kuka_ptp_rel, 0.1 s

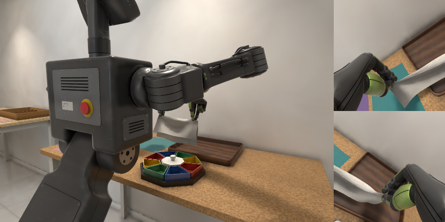R joints 108 33 -108 107 -119 66 -96, 539 -87 206, 7 4 -100, 100 1 7, 0, tips 15 32 124, 23 46 124, 5 42 122, -10 43 56, -22 42 51. L joints 59 28 -45 109 36 -97 51, 539 115 205, 6 -7 -100, -100 2 -6, 0, tips 13 -44 122, 24 -49 125, 4 -53 123, -10 -43 56, -22 -42 51. Torso joints 412. Base. Camera -392 -486 386, 85 51 -14, 52 -85 1

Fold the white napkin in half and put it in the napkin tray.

R: PTP_REL {A1 0.03, A2 0.01, A3 0.01, A4 0.09, A5 -0.02, A6 0.06, A7 0.06}
L: PTP_REL {A1 -0.01, A2 0.04, A3 0.02, A4 0.11, A5 0.01, A6 -0.05, A7 0.04}
SET_base({forward 10.1, left -25.0, turn_left 0.02})
